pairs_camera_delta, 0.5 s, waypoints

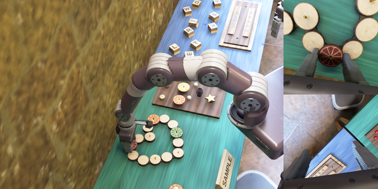R 599 -278 1648, 7 66 75, -83 46 -33, 94. L -47 205 1619, 8 66 75, -22 74 -63, 54. Base. Camera 1376, -7 -66 -75

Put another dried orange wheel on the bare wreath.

R: position x=+0 y=+0 z=+0 rotation rx=+0.0 ry=-0.1 rz=+0.1 | L: position x=+0 y=-7 z=-7 grip=+12 | base forward=+0 left=+0 turn_left=+0.0
